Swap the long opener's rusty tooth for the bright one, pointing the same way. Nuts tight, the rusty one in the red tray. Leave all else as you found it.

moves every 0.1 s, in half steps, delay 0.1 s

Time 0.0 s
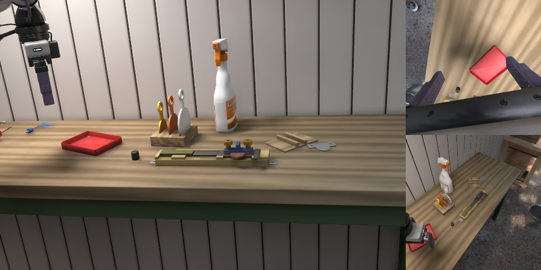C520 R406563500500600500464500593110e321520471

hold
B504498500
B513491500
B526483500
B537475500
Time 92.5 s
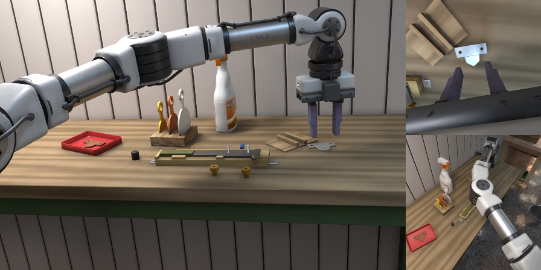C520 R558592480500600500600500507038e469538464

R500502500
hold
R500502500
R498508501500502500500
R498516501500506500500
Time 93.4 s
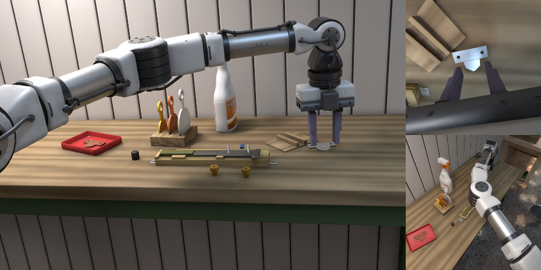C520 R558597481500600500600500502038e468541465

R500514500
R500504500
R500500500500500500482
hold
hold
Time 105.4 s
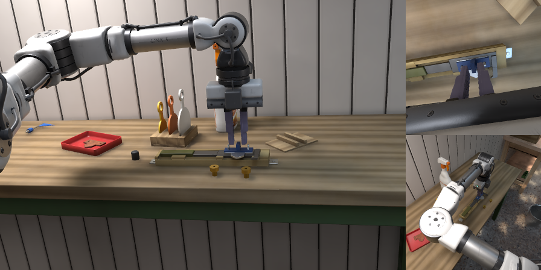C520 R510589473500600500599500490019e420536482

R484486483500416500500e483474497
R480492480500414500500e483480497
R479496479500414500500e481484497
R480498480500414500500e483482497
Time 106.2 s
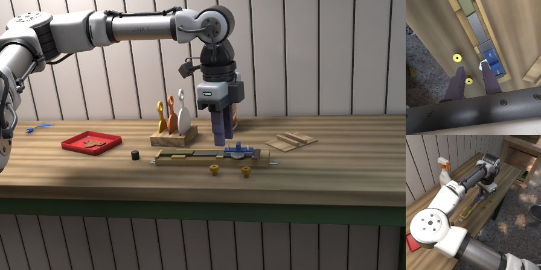C520 R502585465500600501538499592029e413526480

R481508482498414501500e482480495
R484514483500414500500e487482495
R484518485500416500500e487484495
R491520491500428500500e494488496
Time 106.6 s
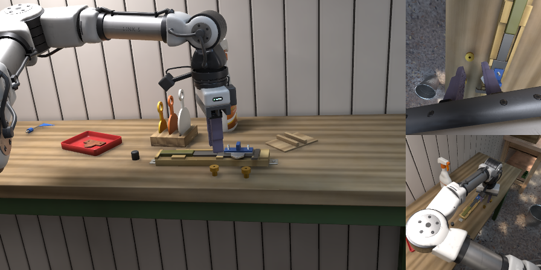C520 R498587461500600500476500597029e409522479

R496516495500442500500e499494498
R499510498500468500500e502496499
R500504500500490500500
hold
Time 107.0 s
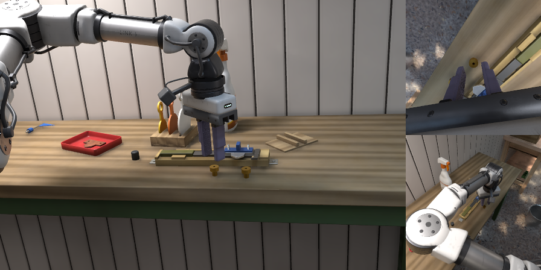C520 R496591460500600500438500578029e409520479

hold
R500514500500514500500
R500528500500524500500
R500530500500518500500
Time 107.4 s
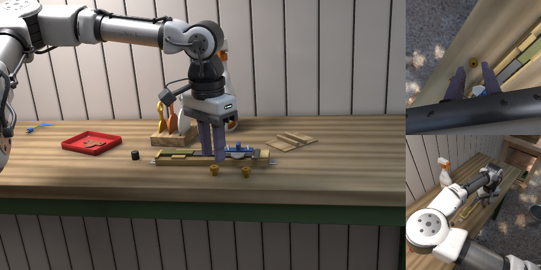C520 R497592460500600500441500580029e409521479

R497522499
R498510501
R500502500
hold
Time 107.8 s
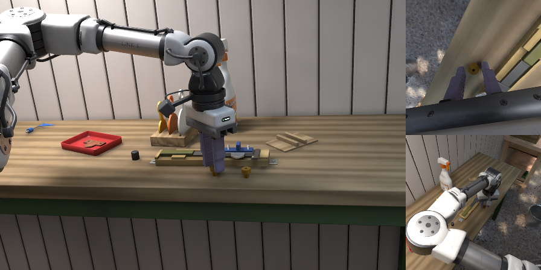C520 R496597460500600500447500585029e409524480

R500500500500500500483
hold
hold
hold
hold
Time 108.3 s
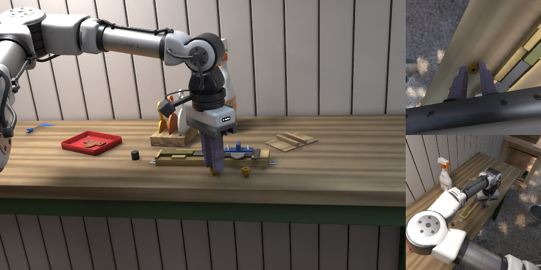C520 R496597460500600500447500585017e409524480

hold
R500500500500500500494
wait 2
R500494500
R500486500
R500476500
R500470500500494500500
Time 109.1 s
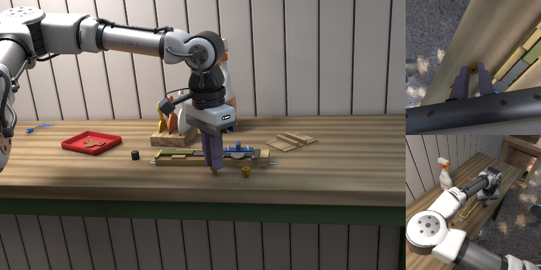C520 R496595460500600500447500585017e409524480

R501468502500462500500e499474492
R502468505500430500500
R507472510500416500500e501492497
R508476514500414500500e503500501
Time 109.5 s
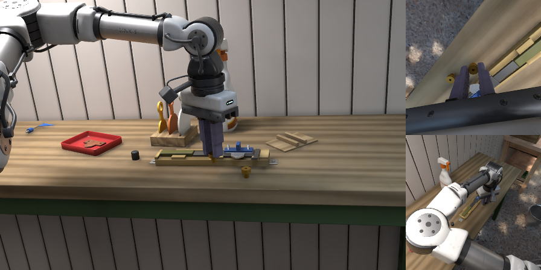C520 R497588461500600501426499567017e408519478

R511480519500414500500e504500500
R513484523500414500500e506510504
R513488525500412500500e505504502
R513492525499412498500e507486497
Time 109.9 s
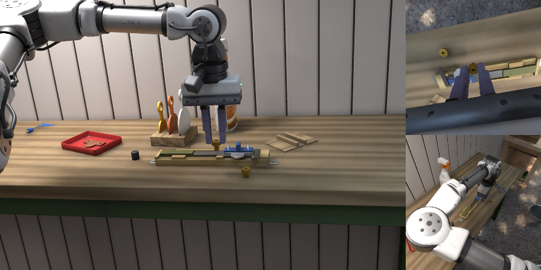C520 R499584465499600500400499509017e410520478

R513494525500412500500e508492499
R514496527500414500500e511512504
R515498528500414500500
R514500527502414499500
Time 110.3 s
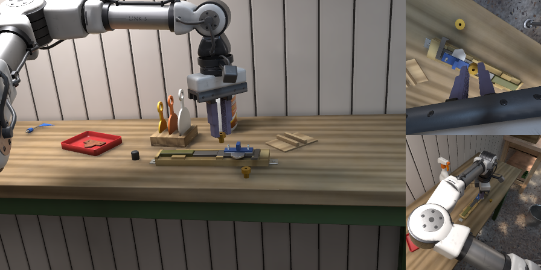C520 R502582470500600500416500446017e412519478

R509502520502426499500
R507506515500442500500
R504506509500468500500
hold
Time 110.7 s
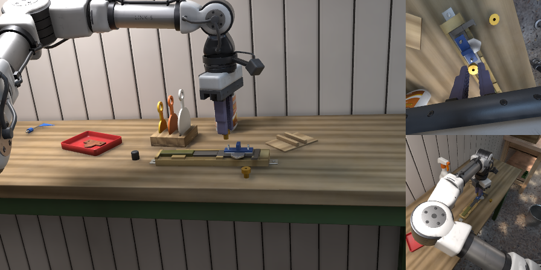C520 R504583475500600500457500410017e414518478

R500498500500498500500
hold
hold
R502508499e502496499
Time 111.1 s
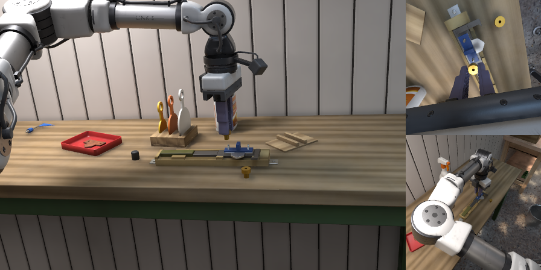C520 R504583475500600500462500408017e414518478

R504516498
R503518497
R502516499
R500512500
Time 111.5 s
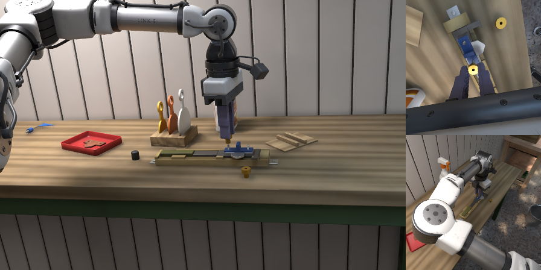C520 R505586475500600500462500408017e415519478

R500512500
hold
hold
R500502500500548500500
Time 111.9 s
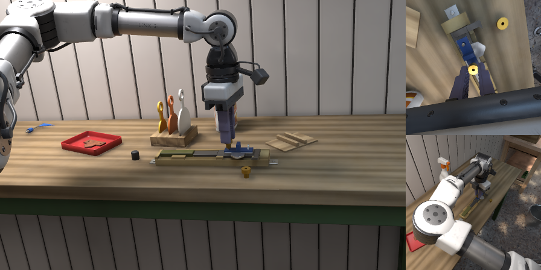C520 R505588475500600500462500408017e415520479

R500502500500598500500e496522506
R500502500500616500500
R500502500500618500500e496524506
R500502500500618500500
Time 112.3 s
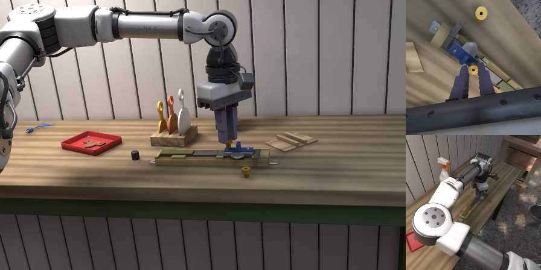C520 R505588475500600500418500443017e415524480

R500502500500618500500e498522505
R500502500500618500500
R500502500500618500500e500522504
R501502497500618500500
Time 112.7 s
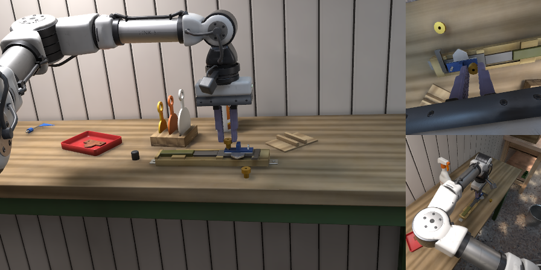C520 R505588475500600500404500528017e414529481

R499502498500618500500e503516503
R499502498498618501500
R499502498498616501500e503518503
R500502500500616500500
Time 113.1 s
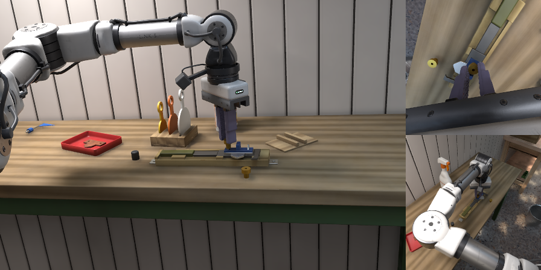C520 R505588475500600500461500592017e414533482

R500502500500618500500e501514502
R500502500500618500500
R499502498500618500500e503510501
R499502498500618500500
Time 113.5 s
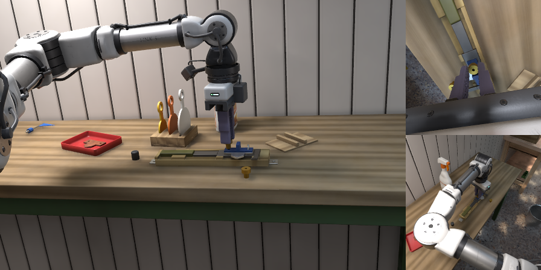C520 R505588475500600500555500583017e415537482

R500502500500618500500e503512501
R500502500500618500500
R499502498500618500500e503512501
R500502500500618500500
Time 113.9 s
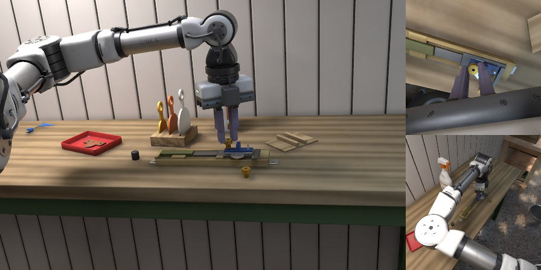C520 R505588475500600500598500521017e415539482

R500502500500618500500e498510501
R500502500498616501500
R500502500498616501500e498510501
R500502500500618500500
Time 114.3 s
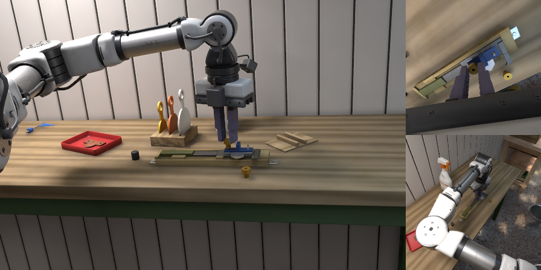C520 R505588475500600500578500438017e415542483

R500502500500610500510e500504500
R500502500500568500509
R500502500500524500500
hold
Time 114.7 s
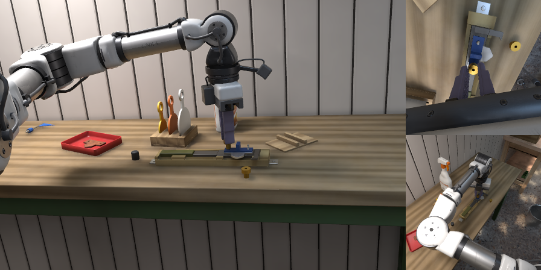C520 R505588475500600500516500401017e416543483

R500502500500500500500
hold
hold
hold
R500500500500452500500
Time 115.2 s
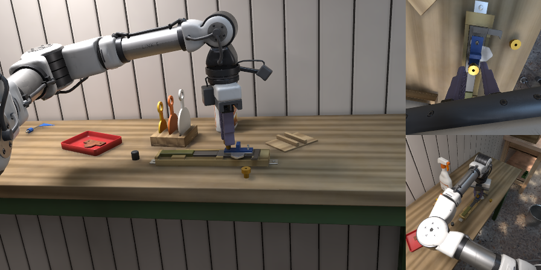C520 R505589475500600500515500401026e416543483

R500500500500402500500e500494500
R500500500500384500500
R500498500500384500500e496490500
R500500500500384500500
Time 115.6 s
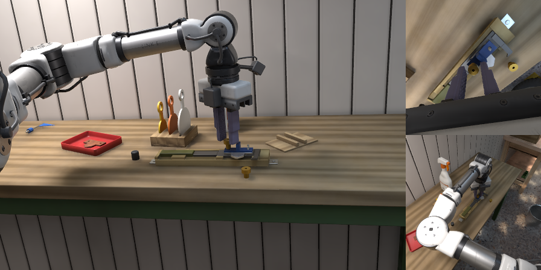C520 R505589475500600500574500432026e415542483

R500500500500382500500e497488499
R500500500500382500500
R500498500500384500500e497486499
R500498500500384500500
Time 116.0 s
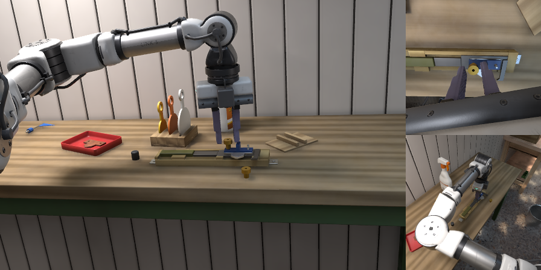C520 R505588475500600500597500524026e415539482

R500500500500382500500e499482498
R500502500500382500500
R500500500500384500500e499486498
R500500500500384500500
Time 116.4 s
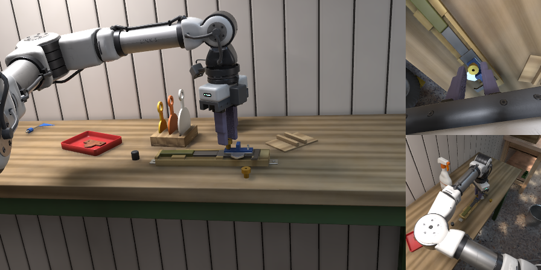C520 R505589475500600500552500585026e415537482

R500498500500382500500e499484498
R500500500498382501500
R500500500498384501500e501482497
R500500500500384500500
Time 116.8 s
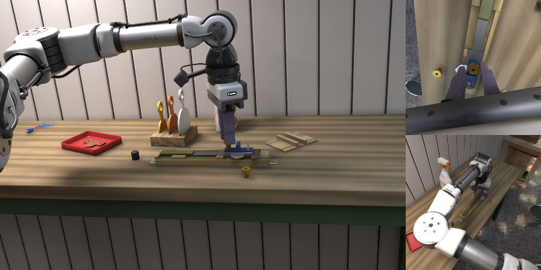C520 R505589475500600500468500595026e415534482

R500498500500384500500e498480496
R500500500500382500500
R500500500500382500500e500478496
R500500500500384500500
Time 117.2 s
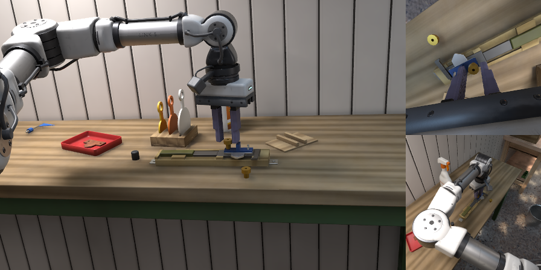C520 R505588475500600500406500535026e414530481

R500500500500384500500e500478496
R500500500500384500500
R500498500500382500500e499474494
R500500500500382500500
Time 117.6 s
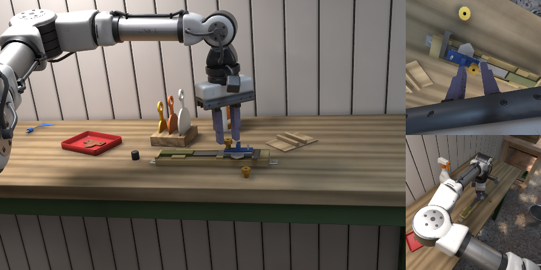C520 R505588475500600500413500451026e415526480

R500500500500390500486e501476493
R500500500500430500500
R500500500500470500500
hold
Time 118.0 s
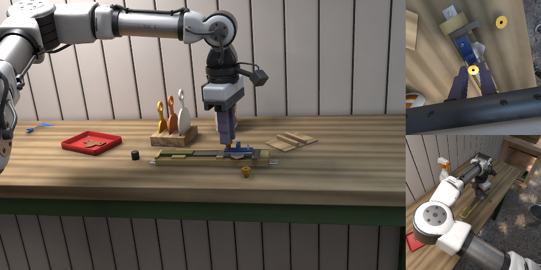C520 R505588475499600500460500408018e415521479

hold
hold
R500500500500500500493
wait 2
R500500500499550498500
R500500500499598498500e496520506
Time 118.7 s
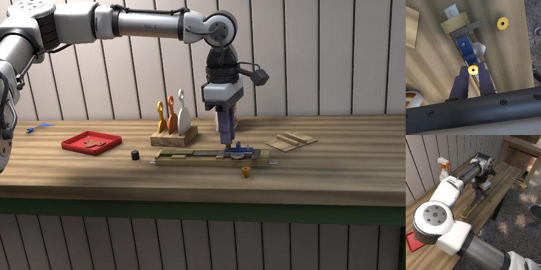C520 R505588475499600500462500408017e415521479

R500500500500616500500
R500500500500616500500e501522506
R500500500500618500500
R500500500500618500500e500520504
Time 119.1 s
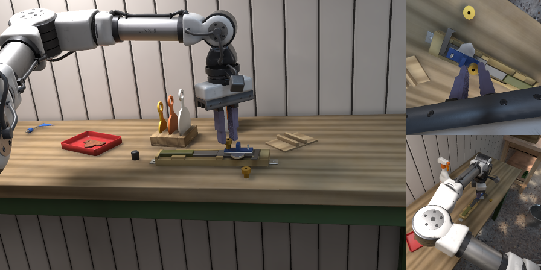C520 R505588475500600500407500463017e414526480

R500500500500618500500
R500500500500618500500e502520504
R500500500500616500500
R500500500500616500500e499516503
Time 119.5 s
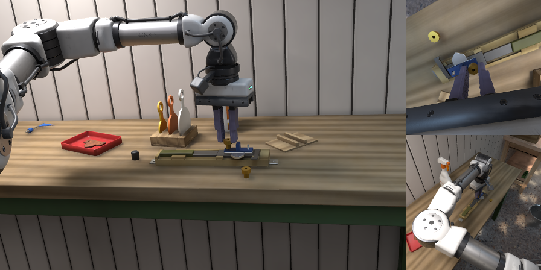C520 R505588475500600500413500549017e414530481

R500500500500618500500
R500500500500618500500e499516503
R502500499500618500500
R502500499500618500500e501512502
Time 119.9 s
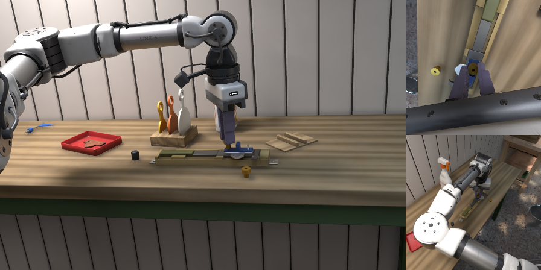C520 R505588475500600500482500598017e415534482

R500500500500618500500
R500500500500618500500e503512501
R500500500500616500500
R499500498500616500500e498508501
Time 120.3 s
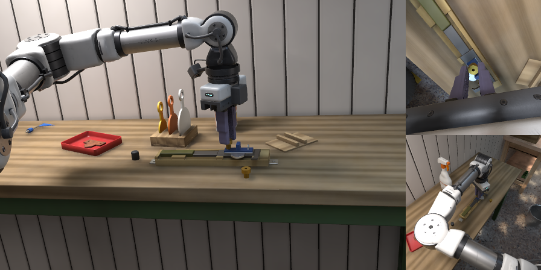C520 R505588475500600500565500576017e415537482

R499500498500618500500
R500500500500618500500e503512501
R500500500500618500500e498510501
R500500500500618500500
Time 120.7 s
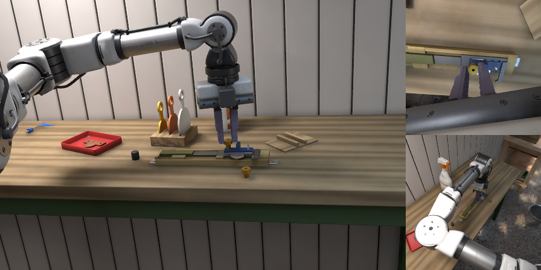C520 R505588475500600500600500499017e415540483

R500500500500618500500e504506500
R500500500500618500500
R500500500500616500500e504506500
R500500500500608500510
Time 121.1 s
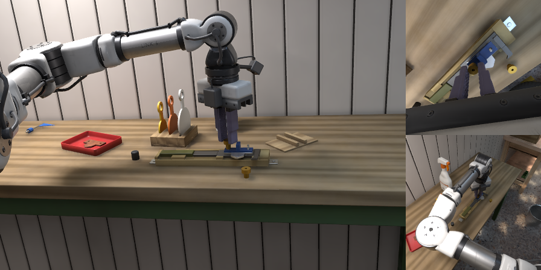C520 R505588475500600500553500415017e415542483

R500500500500568500508
R500500500500526500500
hold
hold
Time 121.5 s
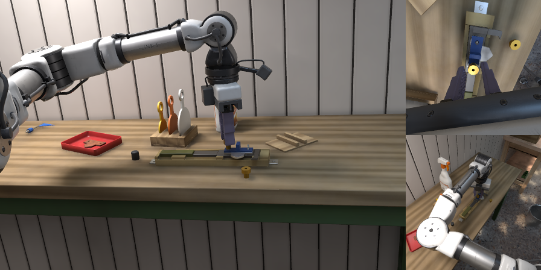C520 R505588475500600500514500401026e415544483

hold
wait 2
R500500500500450500500e502488499
R500500500500402500500
R500500500500384500500e502490499
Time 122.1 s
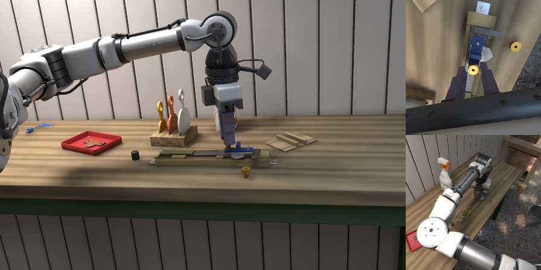C520 R505588475500600500529500404025e415543483

R500500500500384500500
R500500500500384500500e502488499
R500500500500384500500
R500500500500382500500e496492500
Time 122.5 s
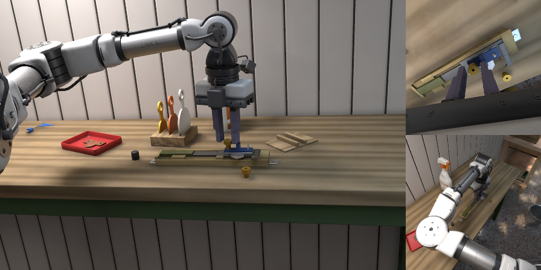C520 R505589475500600500592500460025e415541483

R500500500500382500500
R500500500500384500500e497486499
R500500500500384500500
R500500500500382500500e499484498
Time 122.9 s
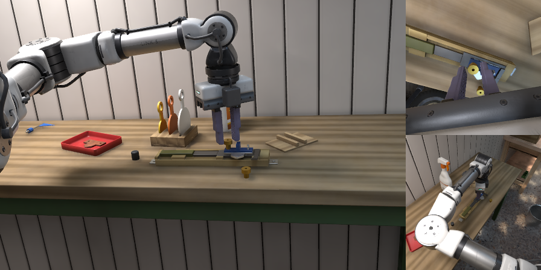C520 R505589475500600500589500545025e415539482

R500500500500382500500
R500498500500384500500e499486498
R500498500500384500500
R500500500500382500500e499484498
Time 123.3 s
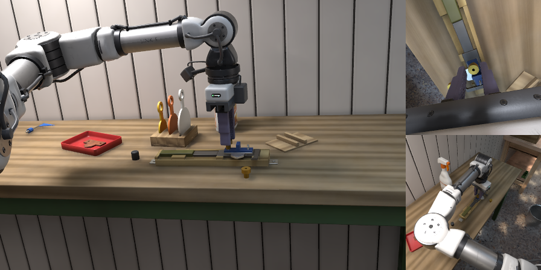C520 R505588475500600500522500598025e415536482

R500502500500382500500
R500500500499384498500e497482497
R500500500499384498500
R498498501500384500500e498480496
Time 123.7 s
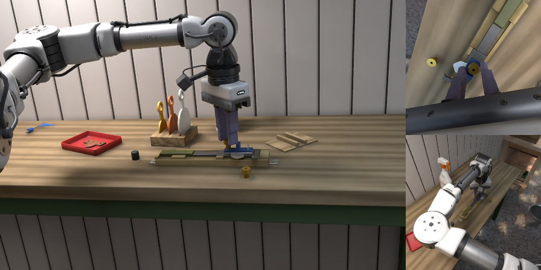C520 R505589475500600500439500579025e414533482

R500500500500384500500
R500500500500382500500e500478496
R500500500500382500500
R500500500500384500500e502476495
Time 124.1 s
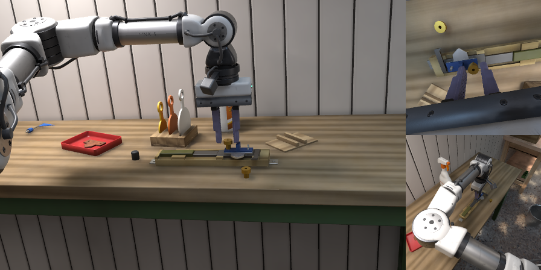C520 R505589475500600500400500503025e414528481

R502500499499384498500
R500500500499384498500e499476494
R498500501500390500486
R500498500500428500500
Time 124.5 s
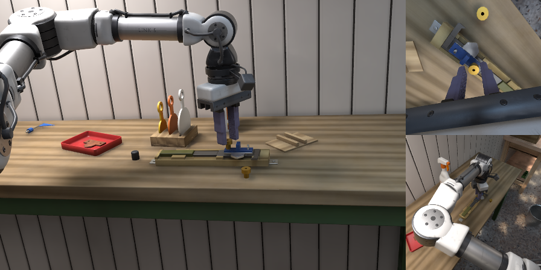C520 R505589475500600500433500425025e414524480

R500500500500470500500
R500500500500492500500
hold
hold
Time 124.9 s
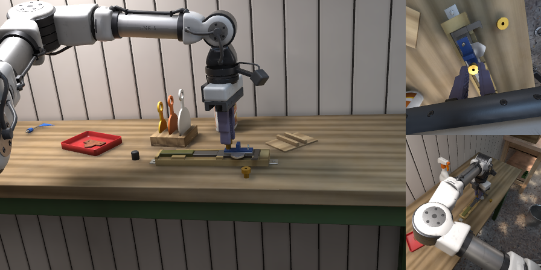C520 R505588475500600500462500408017e415522479

R500500500500500500493
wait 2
R500500500500550500500e501506502
R500500500500598500500
R500500500500616500500e496522506
R500500500500618500500
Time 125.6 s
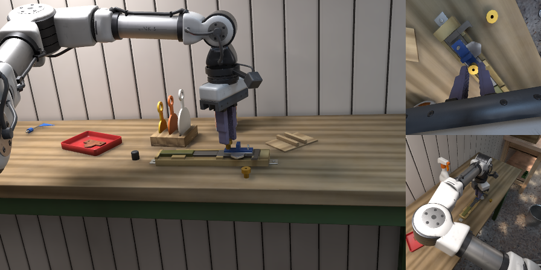C520 R505588475500600500432500427017e415524480

R500502500500618500500e502524505
R500502500500616500500
R500502500500616500500e500522504
R500502500500618500500
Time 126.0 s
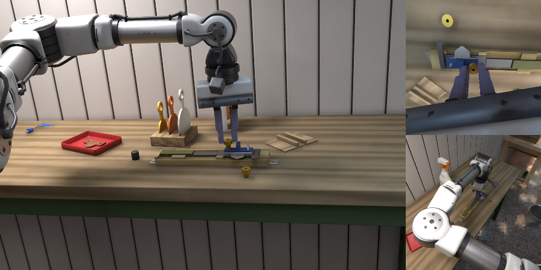C520 R505588475500600500400500506017e414529481

R500502500500618500500e503516503
R500502500500618500500
R500502500500618500500e501514502
R500502500500618500500
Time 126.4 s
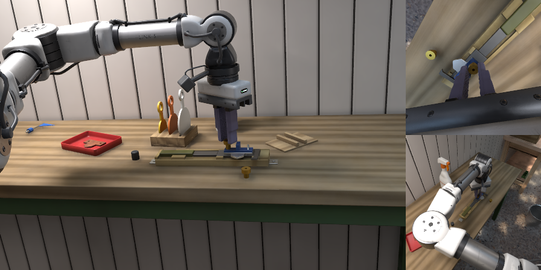C520 R505588475500600500441500581017e414533482

R500502500500618500500e501514502
R500502500500618500500
R500502500500616500500e501514502
R500502500500616500500
